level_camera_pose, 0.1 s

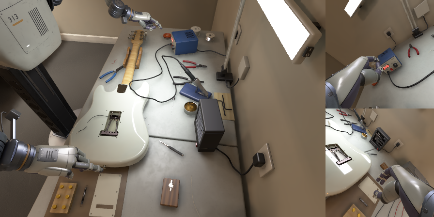R -261 530 195, 0 100 1, 98 0 21, 27, tips 14 27 124, 22 69 127, 4 67 126, -14 124 114, -22 42 51. L -72 579 1013, 36 93 9, -90 37 -22, 0, tips 33 -78 94, 29 -110 121, 5 -40 64, -10 -37 59, -22 -37 54. Base. Camera 716, 0 79 61, 100 0 0
R435633299500600501598500521027t500500500i500500500m500500500r500500500l500500500 L482645503536593509410537478000t500500500i500500500m500500500r500500500l500500500 B500500500

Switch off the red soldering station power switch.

R435632299500600501598500521027 L483649504536593508410537478000
